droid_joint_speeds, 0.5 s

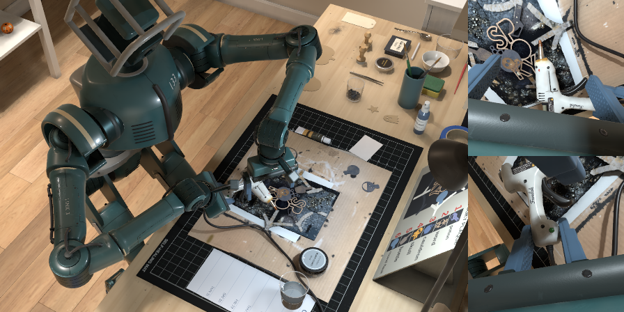R joints 77 44 -83 124 -86 51 15, 343 6 90, -6 69 -72, 86 -33 -39, 32. L joints 109 27 -104 102 -74 82 42, 433 78 119, 0 1 -100, -50 -87 -1, 110. Torso joints 261. Base. Camera 999 -739 1345, -43 51 -74, 77 64 0

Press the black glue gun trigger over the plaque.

[-0.10, 0.02, -0.06, 0.01, -0.12, -0.07, -0.02, 1.00, -0.20, -0.01, -0.13, 0.08, -0.23, -0.20, 0.10, 0.00, 0.000, 0.000, 0.000, 0.000]
